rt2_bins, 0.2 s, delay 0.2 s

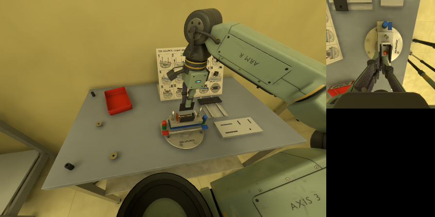R 570 -84 1027, 0 -1 -100, -98 -19 0, 4. Base. Head 2 45. Camera 237 3 1328, 70 2 -71, 3 -100 0

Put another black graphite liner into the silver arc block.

0 128 128 125 128 128 128 255 128 128 128 128 128
